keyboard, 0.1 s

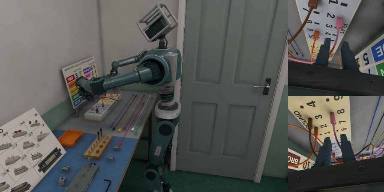R -282 577 1712, -11 85 -51, 98 0 -21, 19. L -399 577 1433, 10 85 52, -98 -1 21, 23. Base. Camera 711, 0 36 93, 100 0 0

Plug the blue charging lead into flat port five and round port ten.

R> d5 r15 w6 i5 l1 L> d6 r15 s6 k5 j1
